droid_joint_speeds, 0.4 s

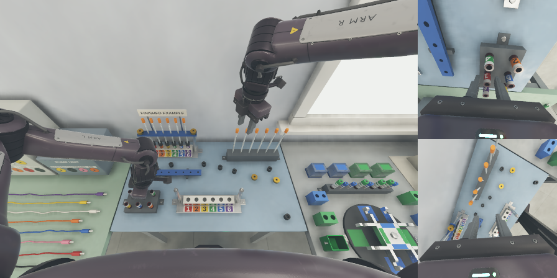R joints 127 21 -130 96 -61 31 -140, 515 -124 1163, 0 1 -100, -86 -50 0, 38. L joints 86 38 -128 104 -69 -21 -112, 381 282 902, 0 34 -94, -100 0 0, 32. Torso joints 880. Base. Head 0 52. Camera 132 1 1584, 61 0 -79, 0 -100 0

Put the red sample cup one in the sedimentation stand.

[0.00, 0.00, 0.00, 0.00, 0.00, 0.00, 0.00, 0.66, 0.00, 0.00, 0.00, 0.00, 0.00, 0.00, 0.00, 0.90, 0.000, 0.000, 0.000, 0.000, 0.00, 0.00]
